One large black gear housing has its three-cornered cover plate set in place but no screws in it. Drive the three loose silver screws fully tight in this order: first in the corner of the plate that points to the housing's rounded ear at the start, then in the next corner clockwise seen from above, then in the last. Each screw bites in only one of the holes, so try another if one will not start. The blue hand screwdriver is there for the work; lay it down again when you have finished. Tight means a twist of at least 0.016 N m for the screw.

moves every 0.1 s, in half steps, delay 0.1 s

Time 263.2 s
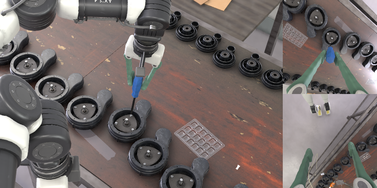C550 R468708354500600500489500599124e462626282 L507758479491599507406489531023e446667459

L502504498500500500500e502492498
L496510498e502492498
L504502500e500488496
L498512500
L500504500
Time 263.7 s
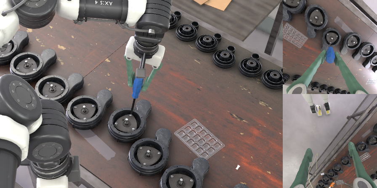C550 R468708354500600500489500599124e462626282 L507760479490599507406488531023e447665458

hold
hold
L500506500498508500500
L500510500496524502500
L500510500494558504500
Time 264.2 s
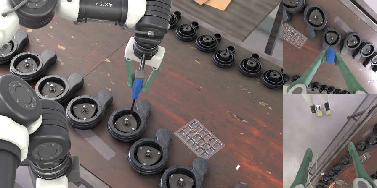C550 R468708354500600500489500599124e462626282 L507760479490599507406489533023e446665458

L500510498492588504500
L500512498490602507500
L500512498490606509500
L498510498490608509500
L498510500488608507500
